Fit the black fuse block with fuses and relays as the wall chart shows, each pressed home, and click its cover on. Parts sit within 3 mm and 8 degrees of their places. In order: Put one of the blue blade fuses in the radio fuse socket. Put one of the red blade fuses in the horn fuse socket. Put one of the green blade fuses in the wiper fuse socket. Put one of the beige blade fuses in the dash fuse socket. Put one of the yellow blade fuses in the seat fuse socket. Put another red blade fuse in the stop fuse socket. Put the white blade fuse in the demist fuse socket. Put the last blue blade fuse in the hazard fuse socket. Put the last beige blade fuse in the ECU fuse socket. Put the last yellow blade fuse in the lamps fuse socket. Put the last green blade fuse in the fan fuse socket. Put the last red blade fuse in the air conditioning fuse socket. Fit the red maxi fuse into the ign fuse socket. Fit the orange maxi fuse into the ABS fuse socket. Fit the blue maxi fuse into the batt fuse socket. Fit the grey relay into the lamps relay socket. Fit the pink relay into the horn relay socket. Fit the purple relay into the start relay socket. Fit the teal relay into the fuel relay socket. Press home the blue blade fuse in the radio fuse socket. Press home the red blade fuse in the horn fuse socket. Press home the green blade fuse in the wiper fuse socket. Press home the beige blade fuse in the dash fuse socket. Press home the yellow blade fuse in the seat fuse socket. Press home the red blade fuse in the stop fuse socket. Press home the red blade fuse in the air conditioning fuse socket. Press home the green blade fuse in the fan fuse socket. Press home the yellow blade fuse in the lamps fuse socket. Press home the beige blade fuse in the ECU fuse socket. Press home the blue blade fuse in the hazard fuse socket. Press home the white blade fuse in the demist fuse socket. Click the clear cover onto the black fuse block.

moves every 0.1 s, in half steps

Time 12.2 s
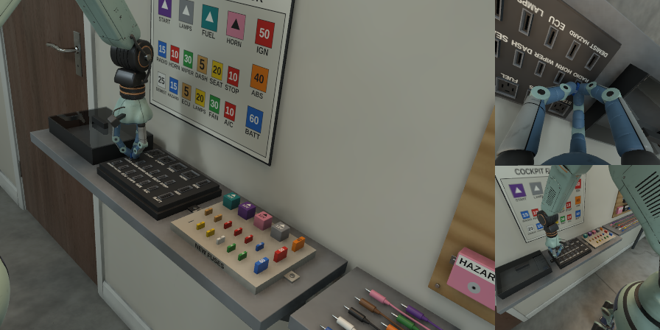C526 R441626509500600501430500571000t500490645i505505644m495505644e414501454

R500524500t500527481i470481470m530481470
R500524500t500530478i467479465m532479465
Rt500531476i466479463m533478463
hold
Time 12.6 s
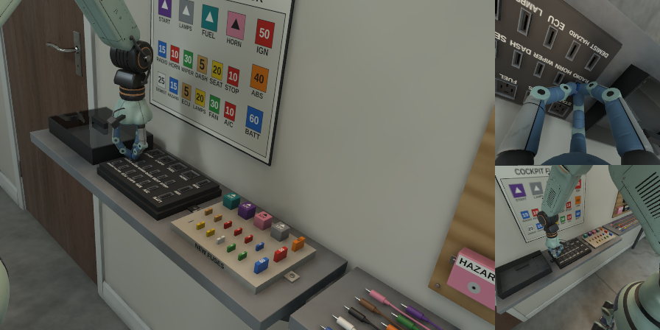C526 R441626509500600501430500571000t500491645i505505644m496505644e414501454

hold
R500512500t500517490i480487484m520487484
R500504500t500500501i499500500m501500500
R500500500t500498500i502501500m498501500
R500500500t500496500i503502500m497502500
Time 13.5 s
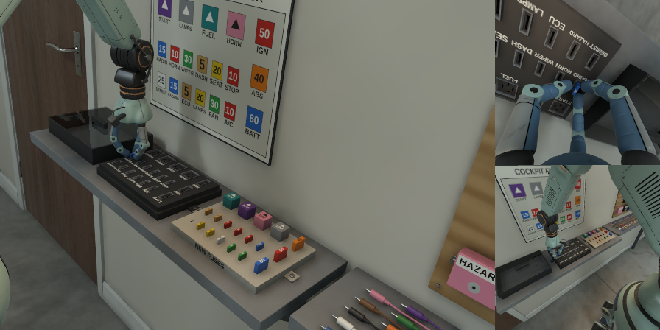C526 R441626509500600500430500571017t500481645i513508645m487509645e414501454

R500494500t500500501m497501501
R500488500
R500482500
R500478500i501500500m499500500
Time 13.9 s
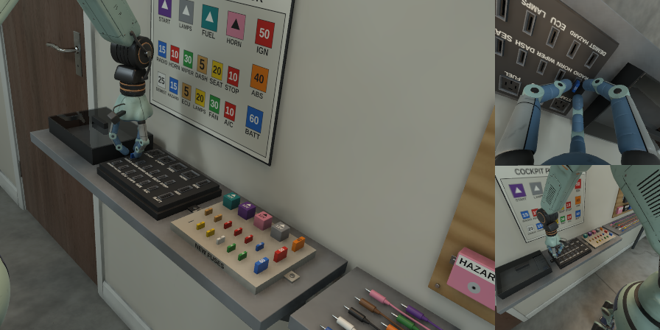C526 R441623509500600500430500571021t500481646i515509646m484510646e413500453

R500482500
R502490497
R518494481
R537496463
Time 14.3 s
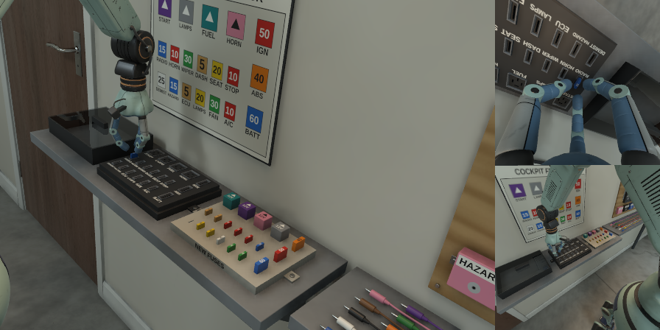C526 R442620508500600500430500571021t500481646i516509646m484509646e413498451

R556496445
R569498432
R574498426
R574498426
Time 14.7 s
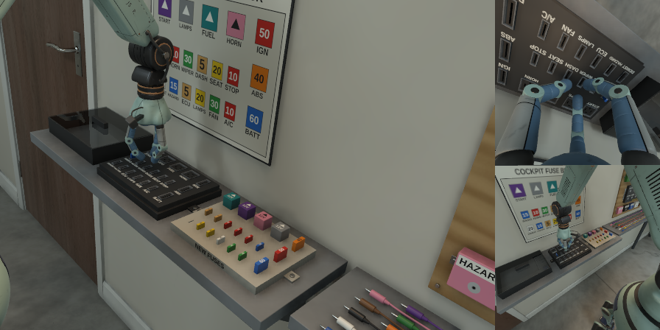C526 R456620494500600501429499571021t500481646i516509646m484509646e419496444

R574498426
R574500426
R574500426
R573502428
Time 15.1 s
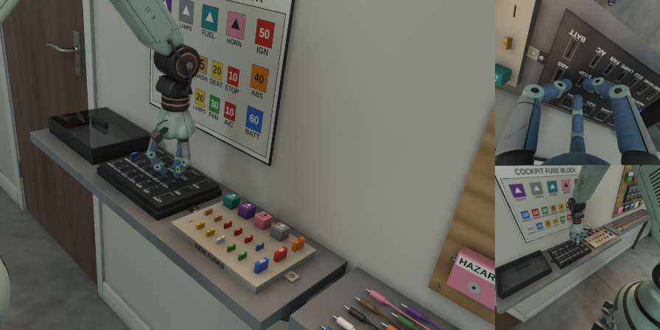C526 R472620478500600501430499571021t500481646i516509646m484509646e426495437

R574502426
R577502426
R576504427
R573506428
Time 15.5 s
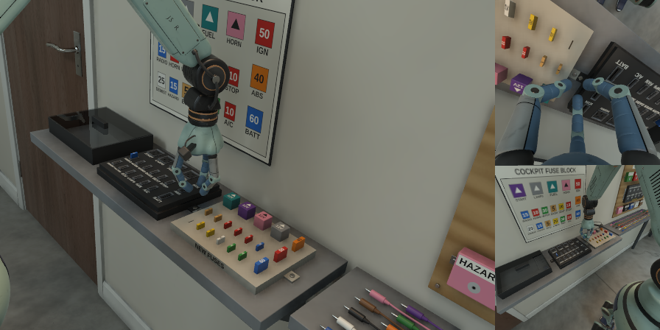C526 R489620462500600501429499571021t500481646i516509646m484509646e434497431

R570504431
R564506436
R549506452
R535508466
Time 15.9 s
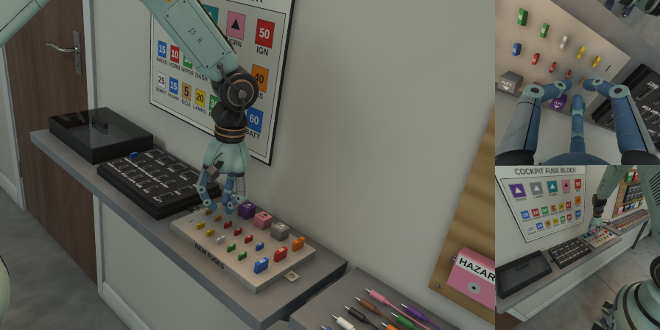C526 R502621449500600501429499571021t500481646i516509646m484509646e442500426

R518512484
R505514494
R500514500
R499512502
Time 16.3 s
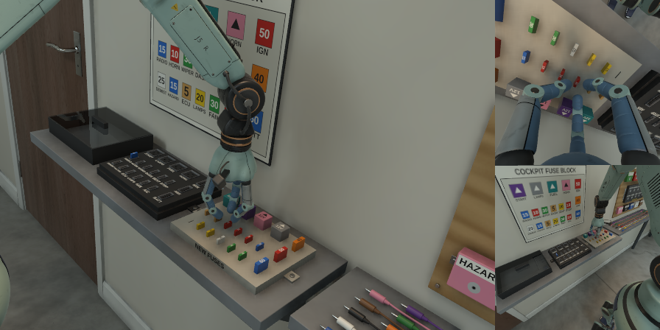C526 R505624446500600500429500571021t500481646i516509646m484509646e444502425

hold
hold
hold
R500508500
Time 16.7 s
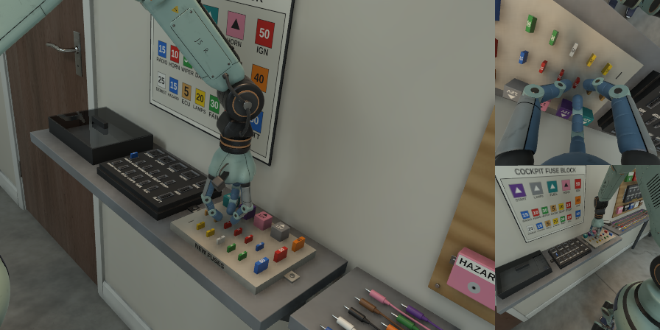C526 R505625446500600500430500571021t500481646i516509646m484509646e444502426

R500516500
R499520502
R499518502t500505500i496498500m504498500
R500512500
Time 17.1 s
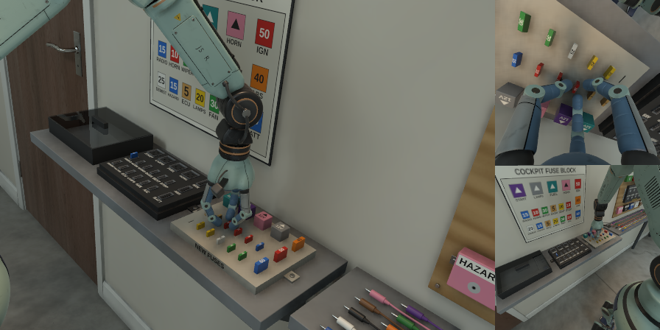C526 R505629447500600500430500571018t500484647i515508646m485509646e446504426

R500506500t500505500
Rt500505500i496498500m504498500
Rt500505500i496498500m504498500
Rt500505500i496498500m504498500
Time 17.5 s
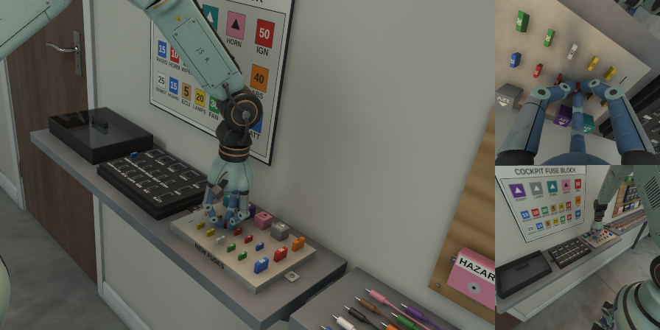C526 R505629447500600500430500571009t500488647i511507647m489507647e446505426

Rt500506497i493495496m507495496
Rt500519488i476486482m523486482
Rt500530477i465479465m534479466
Rt500534472i466478462m533478464
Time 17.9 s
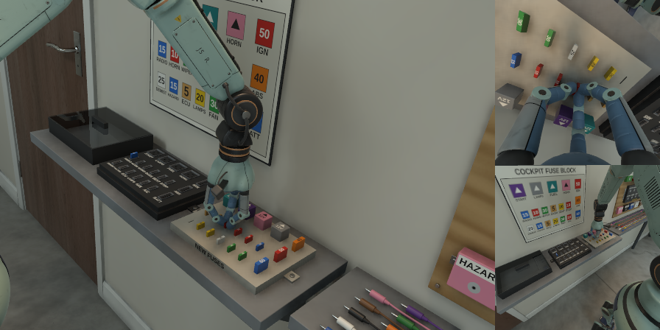C526 R505629446500600500430500571000t500491646i505506644m495506643e446505426

R500498500i467478465m533478464
R500492500t500532475i467478464
R500480500
R500470500
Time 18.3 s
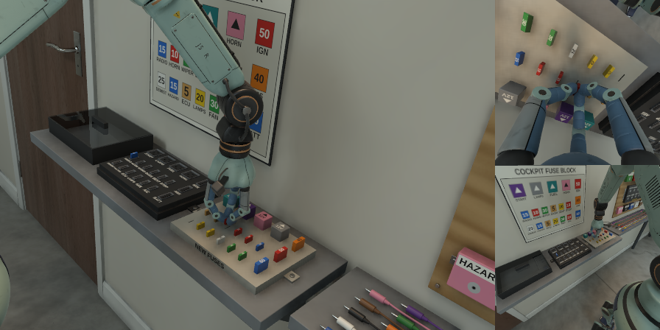C526 R505626446500600500429500571000t500491645i505506644m495506643e445504426

R498474499
R496484502
R482490519
R462494538
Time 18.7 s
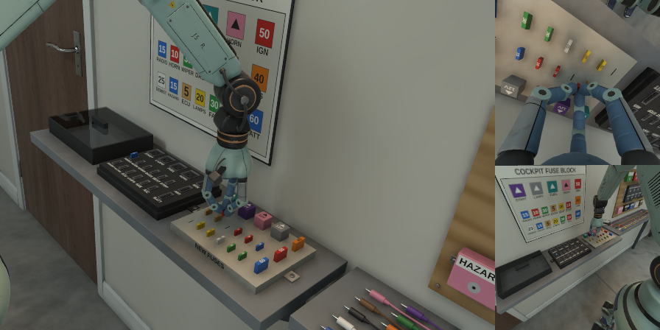C526 R502623449500600500430500571000t500491645i505506644m495506643e443501426

R441494558
R428492571
R422492576
R420492577
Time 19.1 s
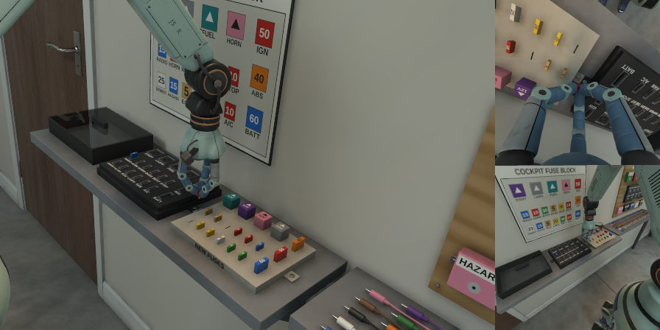C526 R486621464501600500430500571000t500491645i505506644m495506643e434497432

R422494579
R423494577
R422496576
R420496577
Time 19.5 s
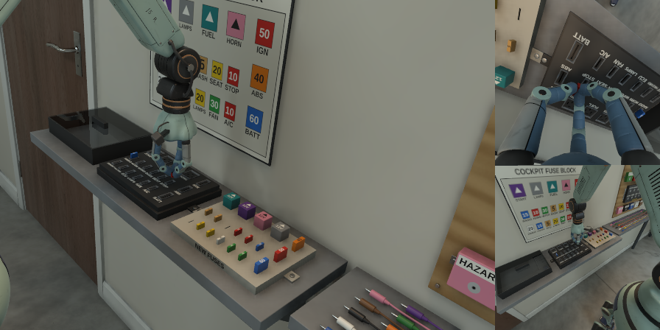C526 R469620481501600500430500571000t500491645i505506644m495506643e426495438

R422496579
R423498577
R426500574
R431500568
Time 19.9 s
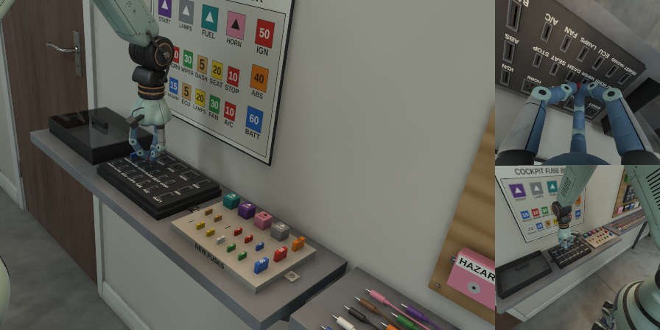C526 R453620497501600500430500571000t500491645i505506644m495506643e418496445

R448502553
R464506535
R483510518
R493514505
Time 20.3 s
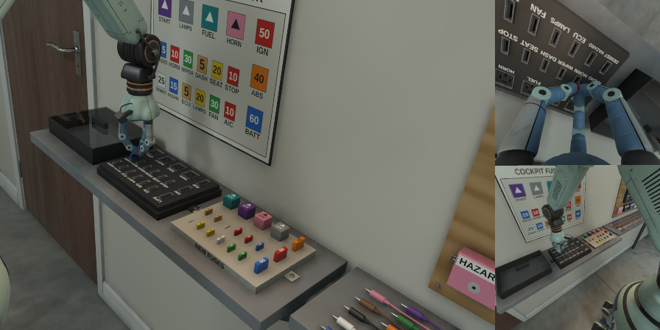C526 R446621504500600500430500571000t500491645i505506644m495506643e415497449

R500512500
R501510498
R500508500
R500508500
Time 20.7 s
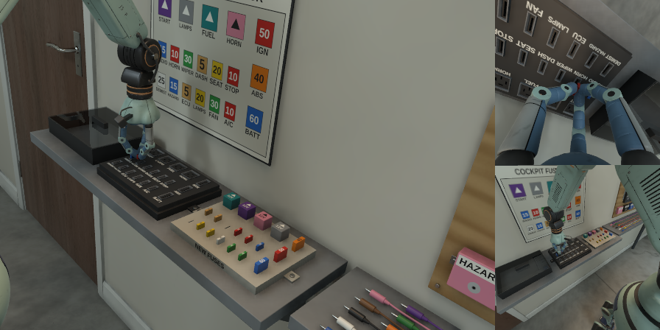C526 R446624504500600500430500571000t500491645i505506644m495506643e416498450

hold
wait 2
R500502500
R500508500
R500514500
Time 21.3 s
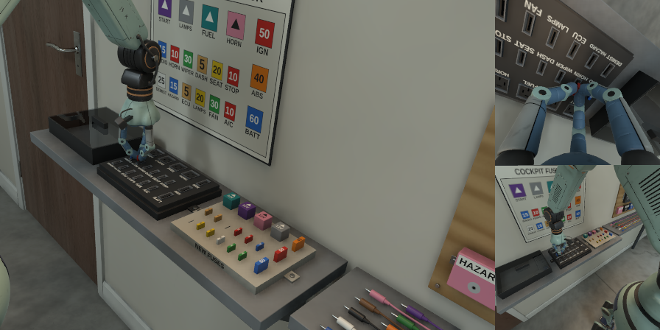C526 R446625504500600500430500571000t500491645i505506644m495506643e416499451

R500518500
R500520500
R500522500
R500520500
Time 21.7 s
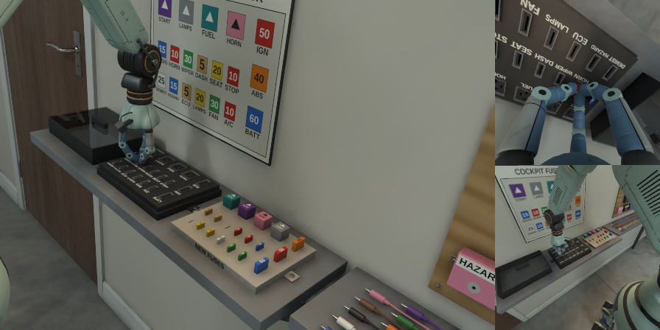C526 R446627504500600501430500571000t500492645i505506643m496506643e417500452

hold
hold
R500512500t500517489i480487485m519487485
R500504500t500501500i499500500m501500500
R499502502t500498500i502501500m499501500
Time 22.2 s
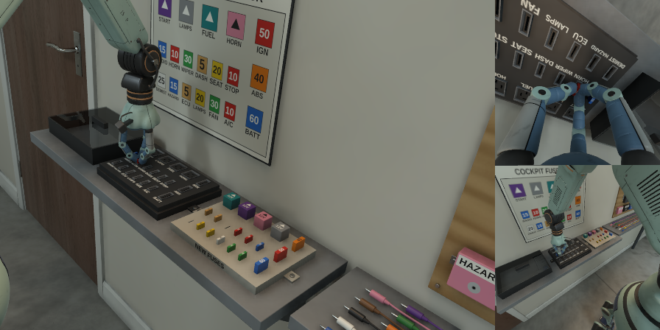C526 R446626504500600500430500571002t500490645i506506644m495506643e417500451

R499500502t500496500i503502500m497502500
R500498500t500494499i505502500m495502500
Rt500493501i506502502m493502502
R500498500i507501502m493501502
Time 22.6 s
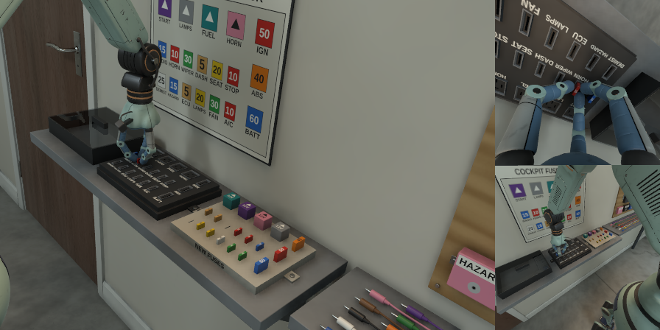C526 R446626504500600500430500571012t500484645i510509644m490509644e417500451

R500496500m494501502
R500492500
R500488500i502501501
R500482500
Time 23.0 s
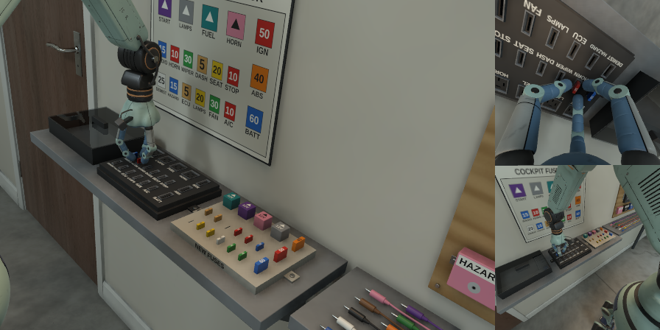C526 R446624504500600500430500571020t500481647i515509646m485510646e416499451

R500478500m499500501
R500482500
R502490497
R515494481
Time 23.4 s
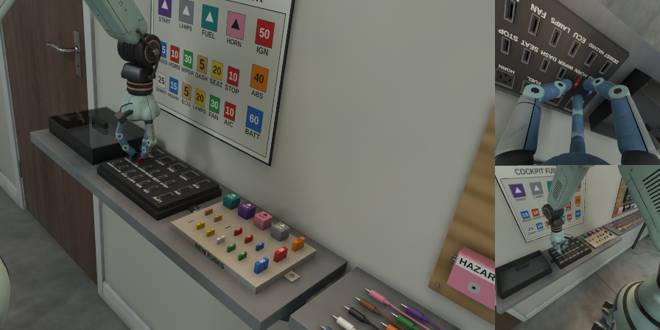C526 R446621504500600500430500571022t500481647i516510647m484510647e415497449

R531496461
R547498441
R559498427
R564498420
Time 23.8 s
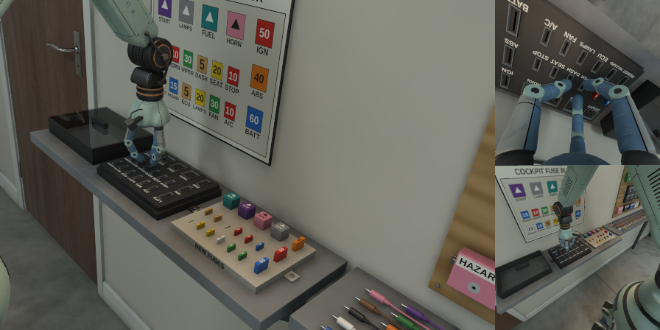C526 R456620492500600501429499571022t500481647i516510647m484510647e419495443

R563498417
R562498419
R564498420
R564500420
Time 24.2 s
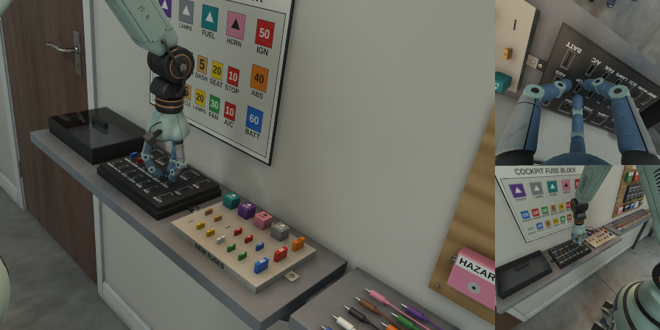C526 R470620474500600501430499571022t500481647i516510647m484510647e424493435

R564500420
R564502420
R562502422
R562502422
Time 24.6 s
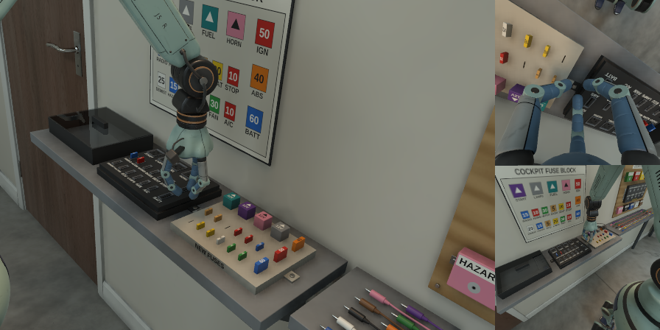C526 R484620457500600501429499571022t500481647i516510647m484510647e431493429

R562502422
R562504422
R562504419
R561504423
